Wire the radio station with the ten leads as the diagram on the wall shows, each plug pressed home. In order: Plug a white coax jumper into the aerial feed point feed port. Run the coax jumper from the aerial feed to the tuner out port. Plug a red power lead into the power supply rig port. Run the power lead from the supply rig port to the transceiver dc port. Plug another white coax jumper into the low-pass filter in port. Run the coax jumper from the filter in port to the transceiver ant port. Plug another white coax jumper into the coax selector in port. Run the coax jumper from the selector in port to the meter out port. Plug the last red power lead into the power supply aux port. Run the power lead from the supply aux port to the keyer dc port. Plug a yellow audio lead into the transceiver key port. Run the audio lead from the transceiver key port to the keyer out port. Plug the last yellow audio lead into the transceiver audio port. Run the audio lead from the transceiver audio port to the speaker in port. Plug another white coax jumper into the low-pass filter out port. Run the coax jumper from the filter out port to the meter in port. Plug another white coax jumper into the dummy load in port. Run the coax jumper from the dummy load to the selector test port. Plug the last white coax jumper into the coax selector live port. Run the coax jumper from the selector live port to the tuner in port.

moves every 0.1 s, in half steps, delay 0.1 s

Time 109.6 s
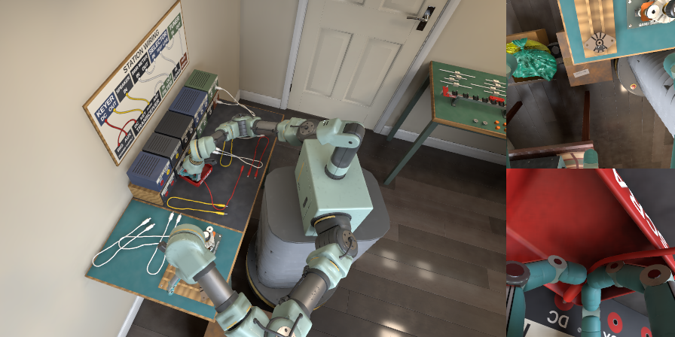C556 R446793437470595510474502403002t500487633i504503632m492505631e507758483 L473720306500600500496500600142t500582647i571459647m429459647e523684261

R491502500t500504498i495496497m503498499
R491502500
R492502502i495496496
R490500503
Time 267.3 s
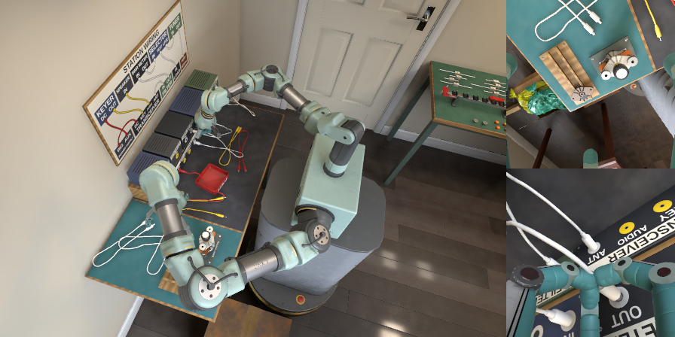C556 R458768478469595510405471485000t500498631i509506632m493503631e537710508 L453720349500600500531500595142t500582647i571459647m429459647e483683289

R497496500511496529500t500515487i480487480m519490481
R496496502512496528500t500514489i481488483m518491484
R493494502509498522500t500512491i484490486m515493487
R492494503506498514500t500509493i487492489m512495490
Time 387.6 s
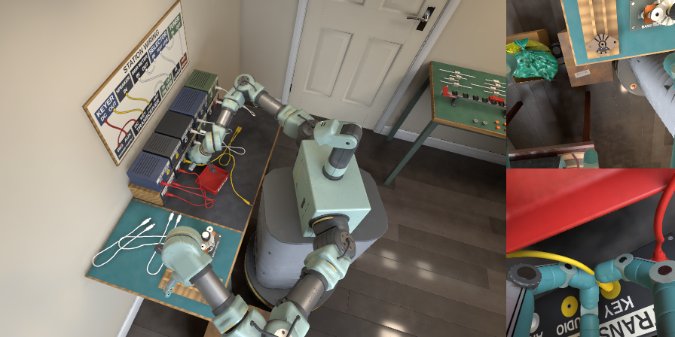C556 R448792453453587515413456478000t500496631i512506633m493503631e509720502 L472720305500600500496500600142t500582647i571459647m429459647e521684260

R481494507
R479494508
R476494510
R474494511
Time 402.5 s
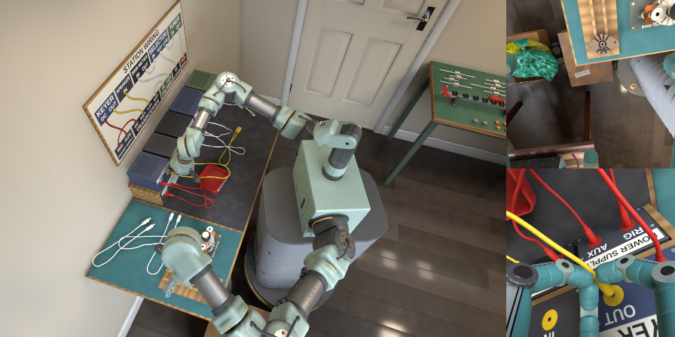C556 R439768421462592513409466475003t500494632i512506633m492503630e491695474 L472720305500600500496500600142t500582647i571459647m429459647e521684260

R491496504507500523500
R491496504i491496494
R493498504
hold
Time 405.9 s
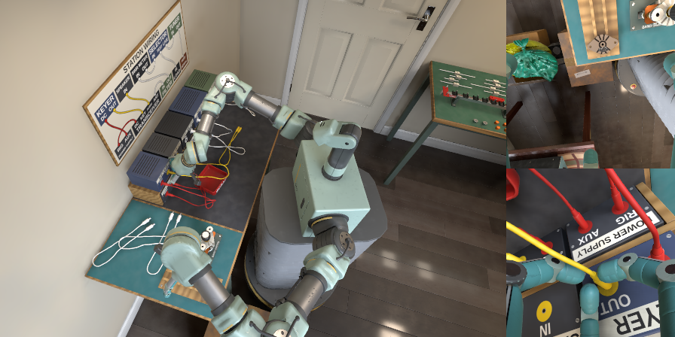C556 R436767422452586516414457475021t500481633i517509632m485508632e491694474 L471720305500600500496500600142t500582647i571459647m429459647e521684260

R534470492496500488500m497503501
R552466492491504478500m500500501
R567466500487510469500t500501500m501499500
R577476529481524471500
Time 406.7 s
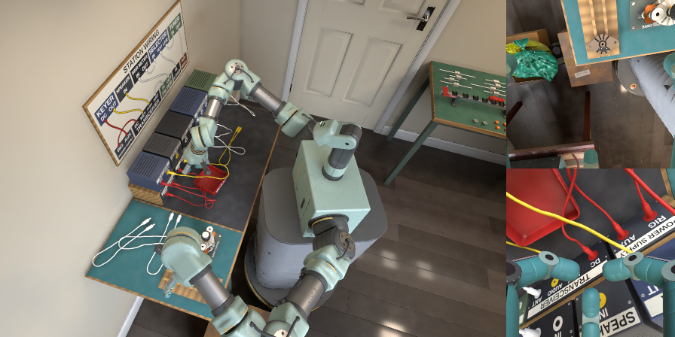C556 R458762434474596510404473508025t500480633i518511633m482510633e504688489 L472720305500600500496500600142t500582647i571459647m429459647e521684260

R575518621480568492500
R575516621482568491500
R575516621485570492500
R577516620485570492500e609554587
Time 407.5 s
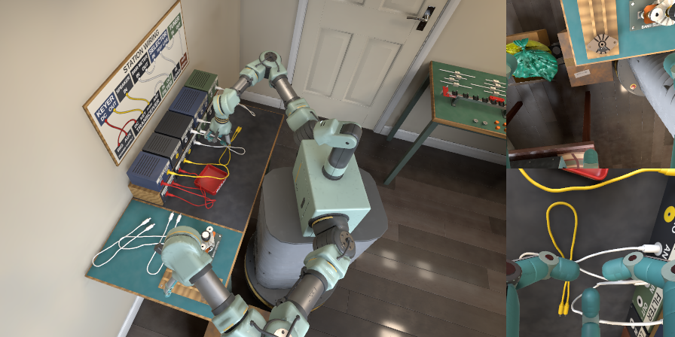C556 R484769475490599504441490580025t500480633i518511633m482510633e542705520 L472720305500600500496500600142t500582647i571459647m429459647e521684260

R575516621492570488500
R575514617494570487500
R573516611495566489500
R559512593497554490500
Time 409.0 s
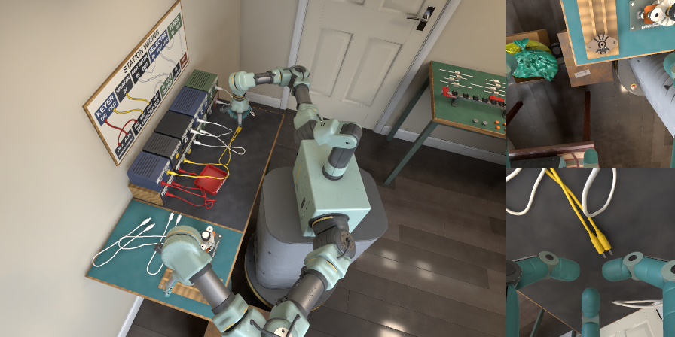C556 R502773505501600501495499600025t500480633i518511633m482510633e569724525 L472720305500600500496500600142t500582647i571459647m429459647e521684260

hold
R502496499
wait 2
R504504503500484500500
R504512507498464501500
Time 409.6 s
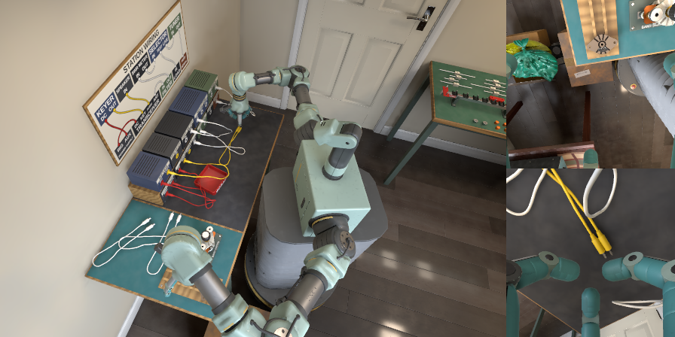C556 R502773505501600501495499600025t500480633i518511633m482510633e568723525 L472720305500600500496500600142t500582647i571459647m429459647e521684260

R507524514498440501500
R507530519498422501500
R508536521498410501500
R509538522500404500500
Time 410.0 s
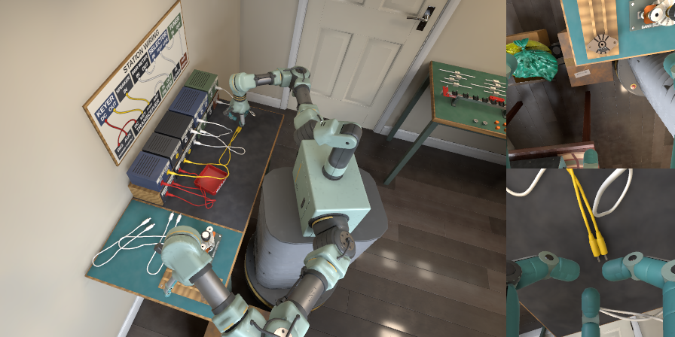C556 R503779508501600500454501589025t500480633i518511633m482510633e571725525 L472720305500600500496500600142t500582647i571459647m429459647e521684260

R509538522500402500500
R509536522501402502500
R509536522501404502500e513498500
R509536522501404502500
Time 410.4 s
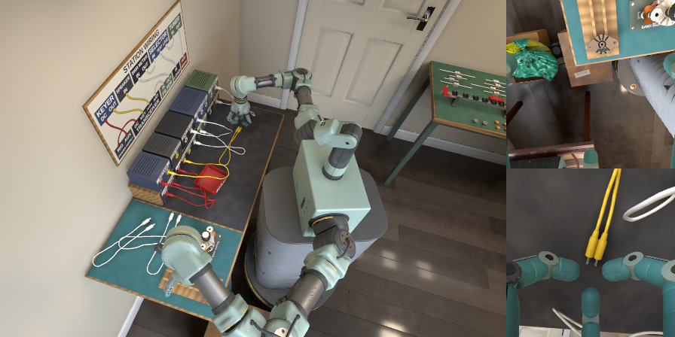C556 R504786512500600500413500550025t500480633i518511633m482510633e573727525 L472720305500600500496500600142t500582647i571459647m429459647e521684260

R508536521500408500500
R507536519500414500500
R504534513500438500500e498494501
R505530506500462500500e501490502
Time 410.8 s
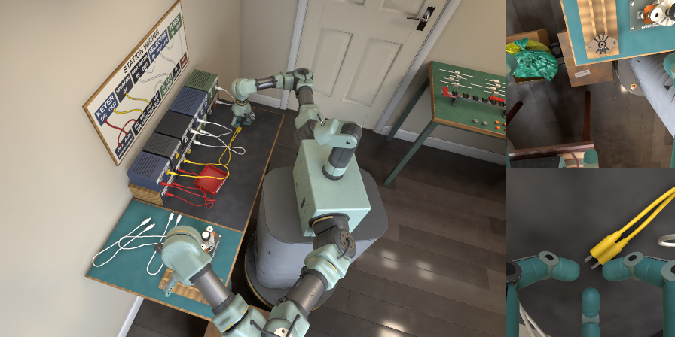C556 R505792516500600500400500502025t500480633i518511633m482510633e575727525 L472720305500600500496500600142t500582647i571459647m429459647e521684260

R507524501e496486502
R507518496
R510514493501498502500
R516512492
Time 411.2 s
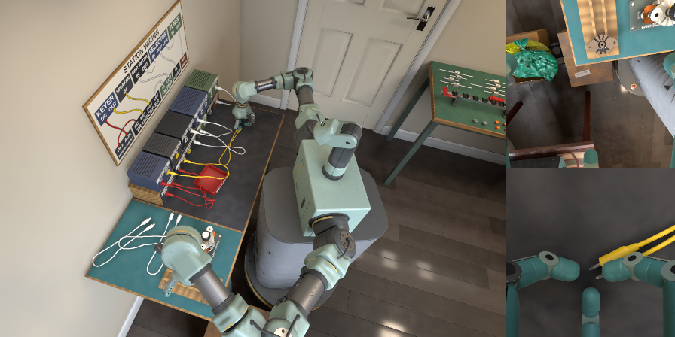C556 R506796516500600500400500495024t500480633i517509631m482510633e575725525 L472720305500600500496500600142t500582647i571459647m429459647e521684260

R524510490
R530508489
R534508488i504500505
R534504488
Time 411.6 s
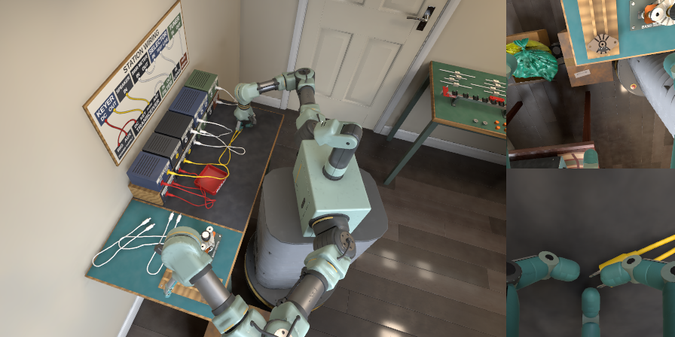C556 R509796514499600500400499494022t500480633i514510629m482510633e579727525 L472720305500600500496500600142t500582647i571459647m429459647e521684260

R530492488i505500506
R519472488499502498500i503501503
R506444486500514500500i500500499
R494424478500528500500i499500498e486486503
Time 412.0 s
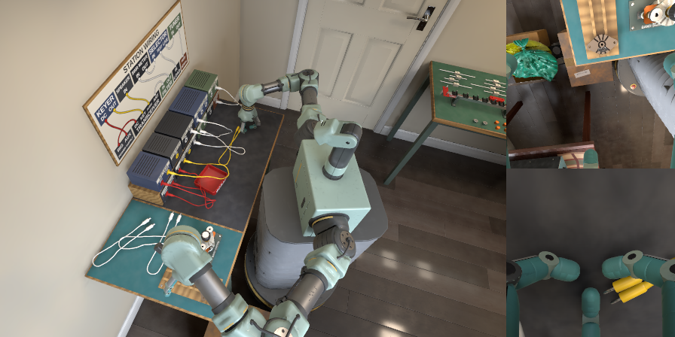C556 R513795512500600500400500495025t500480633i519510635m482510633e582727524 L471720305500600500496500600142t500582647i571459647m429459647e521684260

R481410465502552499500e465476506
R470406457500568500500e447472506
R470416457500570500500
R475432463500558500500
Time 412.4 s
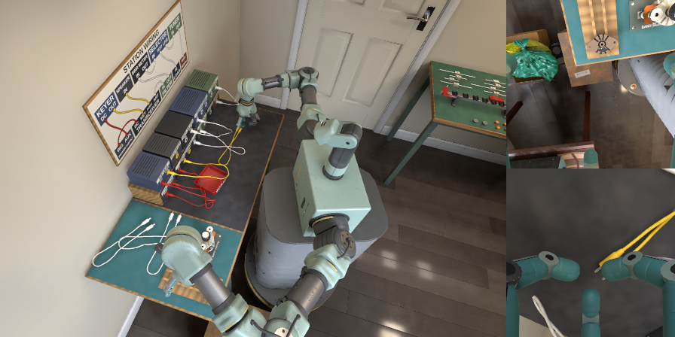C556 R509779506499600500405499530024t500480633i518510633m482510633e576723525 L471720305500600500496500600142t500582647i571459647m429459647e521684260

R487458478499538498500
R495478489
R501492497500506500500
hold
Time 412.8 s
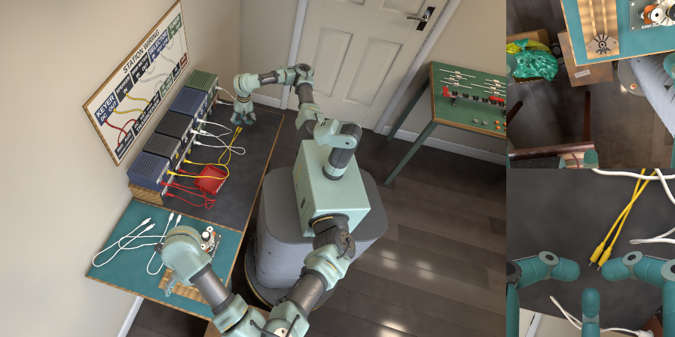C556 R507774503500600500411500545024t500480633i518510633m482510633e573721525 L472720305500600500496500600142t500582647i571459647m429459647e521684260

hold
hold
R499512498500522500500
R496526497500546500500
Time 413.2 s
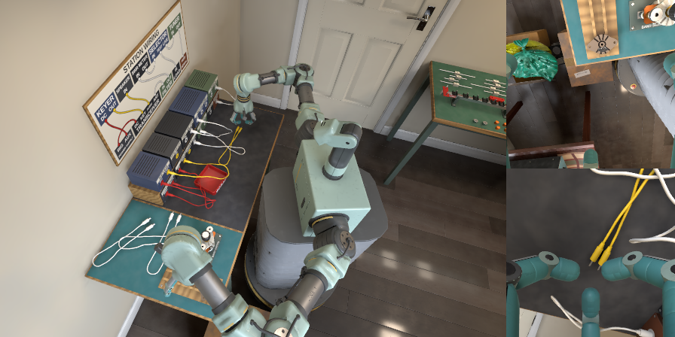C556 R507774503500600500412500547024t500480633i518510633m482510633e573721525 L472720305500600500496500600142t500582647i571459647m429459647e521684260

R496544496500572500500
R494552496500586500500
R494558496500592500500
R494558496500594500500
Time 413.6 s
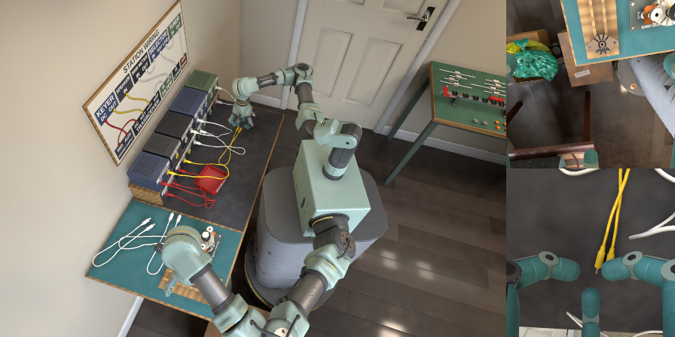C556 R505783503501600500443500582024t500480633i518510633m482510633e571720526 L472720305500600500496500600142t500582647i571459647m429459647e521684260

R494556496501588502500
R496552497501578502500
R496544497501554502500
R499534498
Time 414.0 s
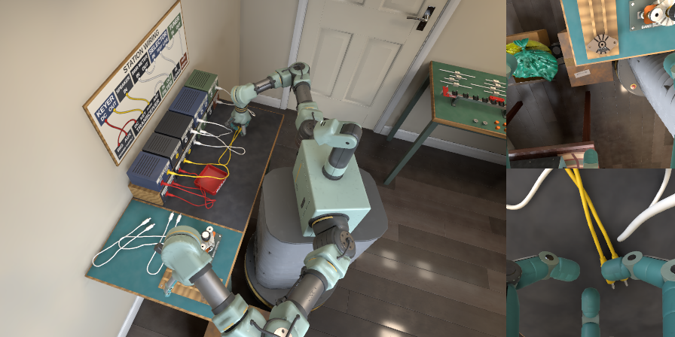C556 R504791502500600500483500598024t500480633i518510633m482510633e569720526 L472720305500600500496500600142t500582647i571459647m429459647e521684260

R502528499
R504524498
R510518497e500508500 Le498500501
R513510496
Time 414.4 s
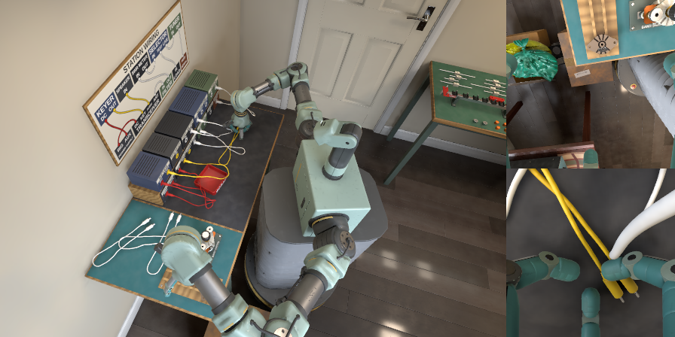C556 R504797502500600500490500599024t500480633i518509632m482510633e568720526 L472720305500600500496500600142t500582647i571459647m429459647e521684260

R522502494
R529500495i500501501
R532500498
R532498498i499501501
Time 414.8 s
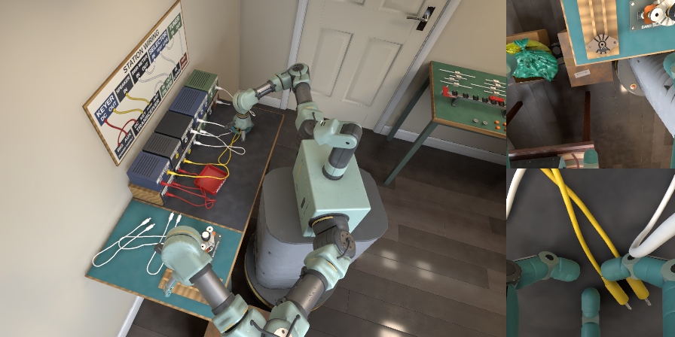C556 R507798501500600500490500599024t500480633i518509632m482510633e572721525 L472720305500600500496500600142t500582647i571459647m429459647e521684260

R530488497
R523476497i499501500
R514456497498498501500i499501500
R504438500500492500500
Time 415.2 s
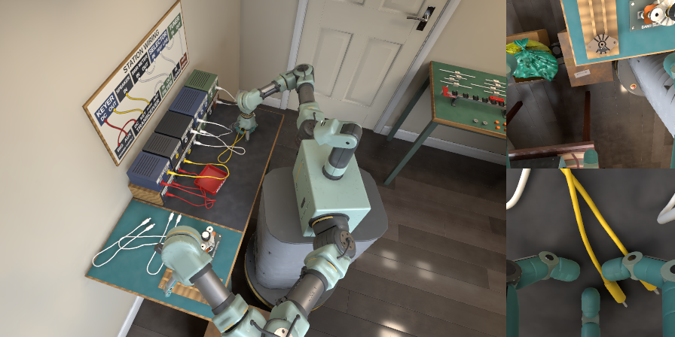C556 R512795501500600500490500599024t500480633i517511633m482510633e577721525 L472720305500600500496500600142t500582647i571459647m429459647e521684260

R495416503500478500500i500499500
R487402506500462500500e491498500
R485402505500456500500e485500501
R487414504500460500500
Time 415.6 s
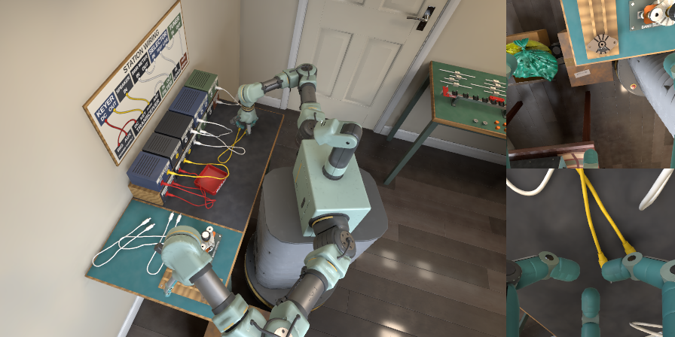C556 R510780502499600500472500596024t500480633i517510633m482510633e577721525 L472720305500600500496500600142t500582647i571459647m429459647e521684260

R492444502500472500500
R496470502
hold
hold
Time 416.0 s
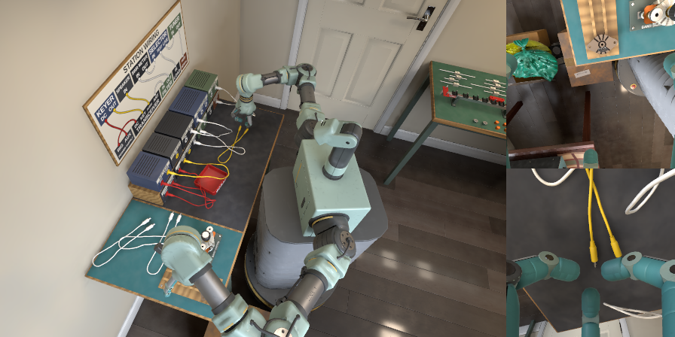C556 R509773503499600500461500592024t500480633i517510633m482510633e576721525 L472720305500600500496500600142t500582647i571459647m429459647e521684260

hold
R502498499502492499500
R500498500502480499500
R499498503502458499500
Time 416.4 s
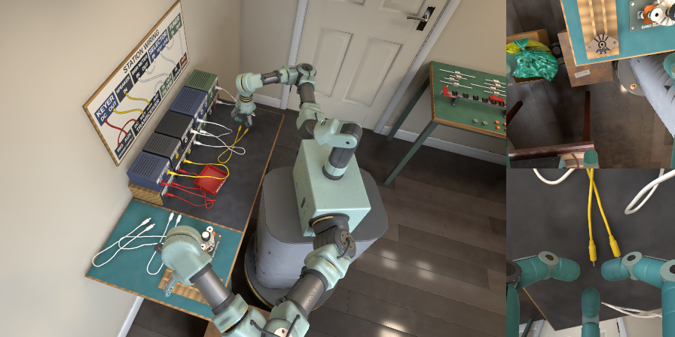C556 R509773503500600500455500589024t500480633i517510633m482510633e576720525 L472720305500600500496500600142t500582647i571459647m429459647e521684260

R500500504500442500500
R498500505500430500500
R498500505500428500500
R498498505500440500500
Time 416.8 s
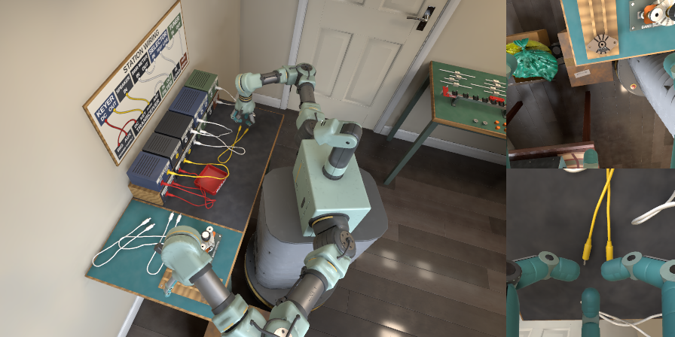C556 R508774504500600500427500568024t500480633i517510633m482510633e575720525 L472720305500600500496500600142t500582647i571459647m429459647e521684260

R499498503500456500500
R501496502500476500500
R502496499
hold
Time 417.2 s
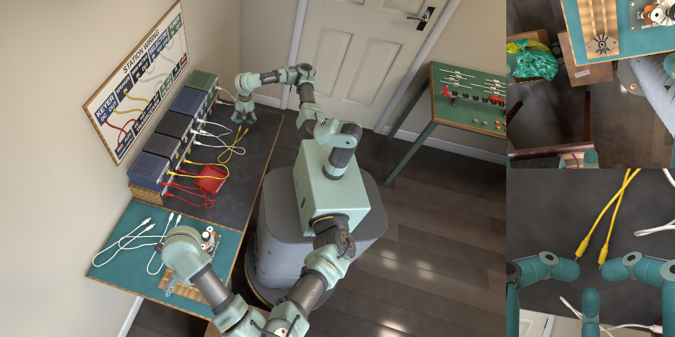C556 R508774504500600500415500552024t500480633i517510633m482510633e575720525 L472720305500600500496500600142t500582647i571459647m429459647e521684260

hold
R502510499e497508499
R502524499500498500500
R503548501
R504568503
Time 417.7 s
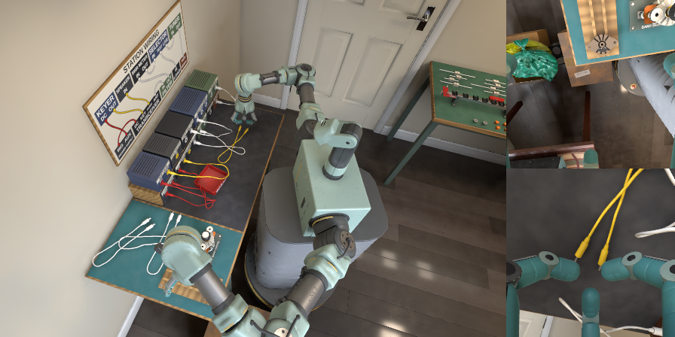C556 R508778504500600500414500552024t500480633i517510633m482510633e575722525 L472720305500600500496500600142t500582647i571459647m429459647e521684260

R505580502500498500500
R505580502
R504566500
R502552499
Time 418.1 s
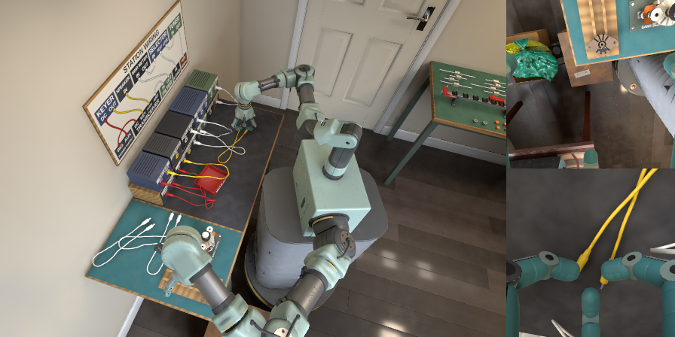C556 R509791505501600500414501551024t500480633i517510633m482510633e575722525 L472720305500600500496500600142t500582647i571459647m429459647e521684260

R502536499e491504500
R502528499e491504500
R502520499e493506499
R502512499
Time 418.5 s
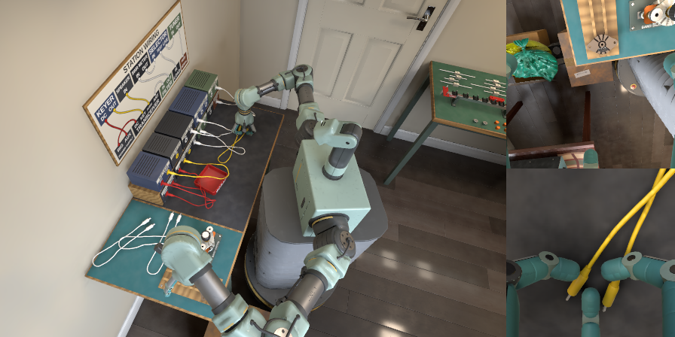C556 R509797505501600500414500551024t500480633i517510633m482510633e574723525 L472720305500600500496500600142t500582647i571459647m429459647e521684260

R502506499
Ri500501500
hold
hold
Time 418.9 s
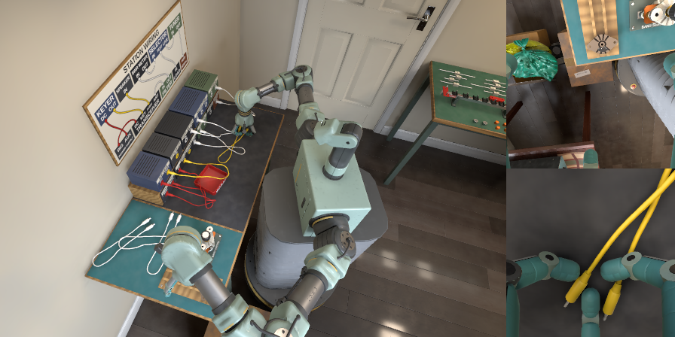C556 R509798505500600500414500551023t500480632i517510632m483510632e574723525 L472720305500600500496500600142t500582647i571459647m429459647e521684260

Rt500505500i496498500m504498500
hold
Rm504498500
Rt500503500i496498500m504498500
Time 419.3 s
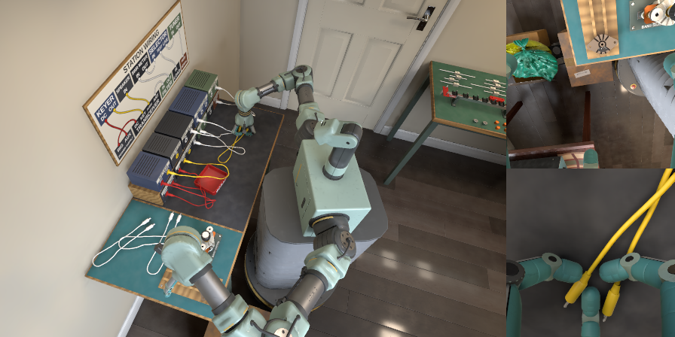C556 R508798505500600500414500551016t500485632i514508632m486508632e574723525 L472720305500600500496500600142t500582647i571459647m429459647e521684260

Rt500503501i496498501m504498501
Rt500501501m504498501
Rt500498500i496498500m499500500
Ri495497500
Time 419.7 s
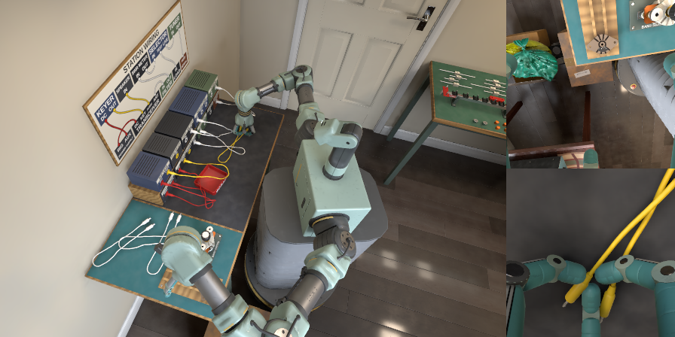C556 R508798505500600500414500551010t500486633i511506633m489507633e574723525 L472720305500600500496500600142t500582647i571459647m429459647e521684260

hold
Ri496498500
Ri496498500
hold
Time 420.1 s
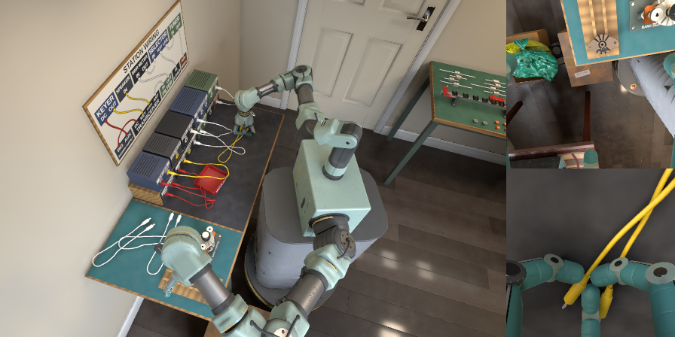C556 R508798505500600500414500551009t500484632i507504632m487507632e574723525 L472720305500600500496500600142t500582647i571459647m429459647e521684260

Ri496498501
Ri496498501
Ri496497501
Rt500501500i499499499m501499500
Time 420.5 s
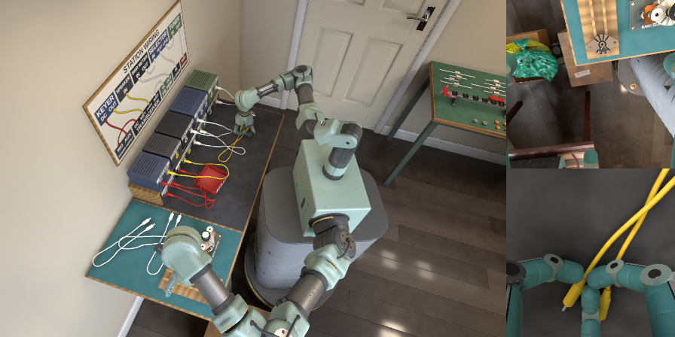C556 R508798505500600500414500551006t500484632i502502633m487508632e574723525 L472720305500600500496500600142t500582647i571459647m429459647e521684260

Rt500504499i498498497m504498498
Rt500506497i495497495m507496496
R504496498t500506497i494496495m507496496
R502490499
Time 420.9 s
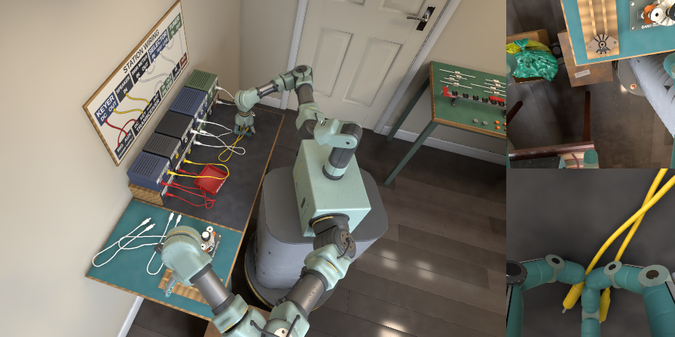C556 R509798505500600500414500551003t500486632i502502632m490506631e574723525 L472720305500600500496500600142t500582647i571459647m429459647e521684260

R502480499
R502470499t500503499i496497497m502498499
R502458499t500502500i497498499m501499500
R504452498t500502499
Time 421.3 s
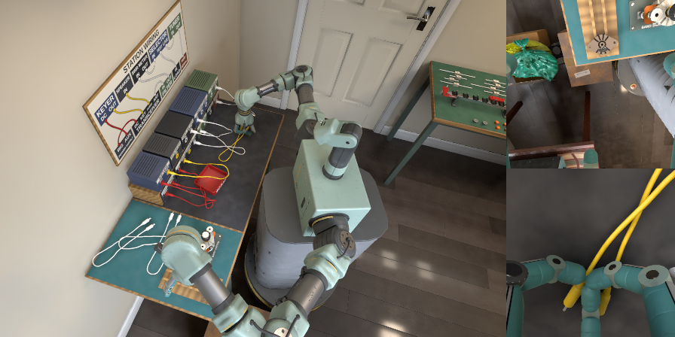C556 R509795505500600500414500551003t500486632i502502632m490506631e575723525 L471720305500600500496500600142t500582647i571459647m429459647e521684260

R502456499t500503498i496497497m502499498
Rt500504498i495496496m504498498
hold
Rm504498498
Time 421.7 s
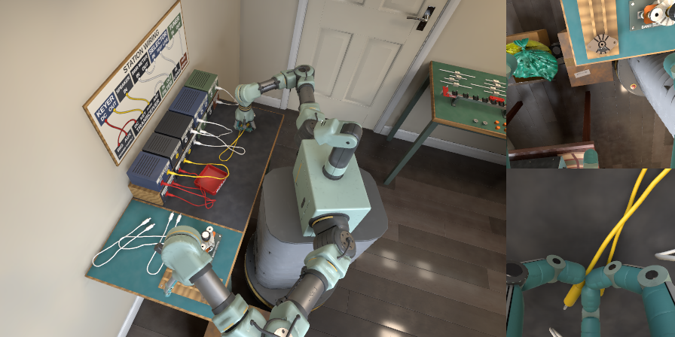C556 R509789505500600500414500551003t500486632i502502632m490506632e576722525 L472720305500600500496500600142t500582647i571459647m429459647e521684260

Rt500504498
Rt500503499i497497498m502499499
R502494499
R502488499
R502476499500498500500t500504498i496496496m503498498
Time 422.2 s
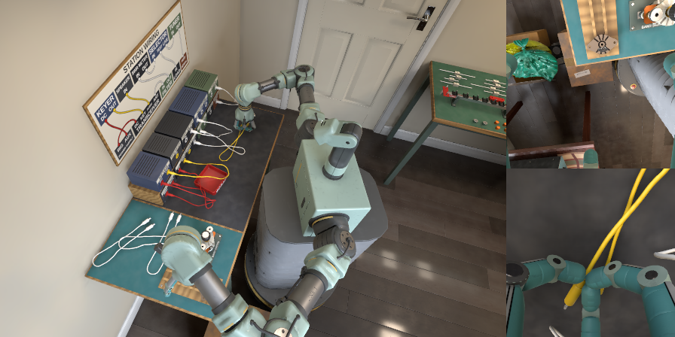C556 R509789505500600500414500551003t500486633i502502633m490506632e576722525 L472720305500600500496500600142t500582647i571459647m429459647e521684260

R504458498501496502500t500505497i495496495m504497497
R505438502502490504500i494496495
R508414507504478507500e513504498
R514398515504464509500e526508498
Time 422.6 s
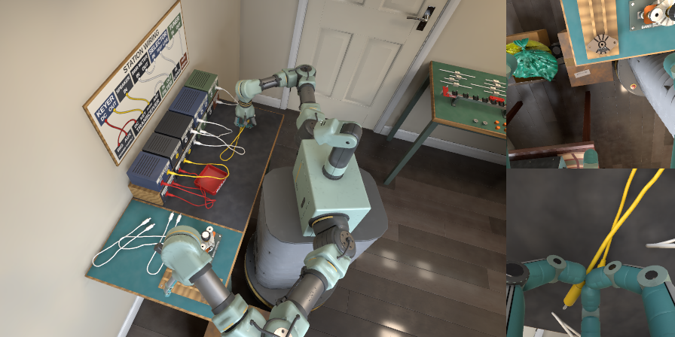C556 R509780506499600501411498546002t500486633i502502633m490506632e577722525 L471720305500600500496500600142t500582647i571459647m429459647e521684260

R519388524509446513500e530514497
R524386531512430519500t500505497i494495495m505497497
R528386535517418521500t500506496i493495494m506497496
R530388539522410522500i492494493m506496495
